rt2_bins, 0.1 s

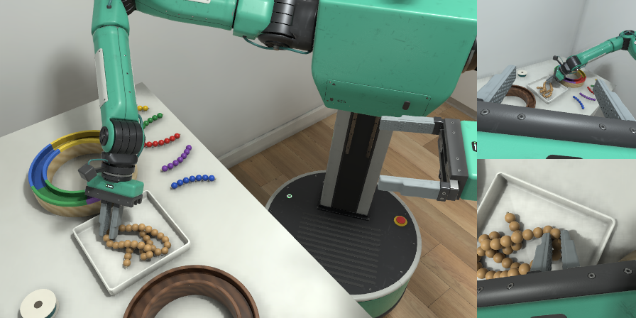R 586 -500 29, 60 -2 -80, -3 -100 0, 13. L 561 10 388, 7 -100 -7, -100 -7 2, 110. Camera 1060 -54 835, -67 -21 -71, -29 96 -1

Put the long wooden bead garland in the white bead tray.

0 128 128 127 128 128 128 171 128 128 128 128 128 128 0
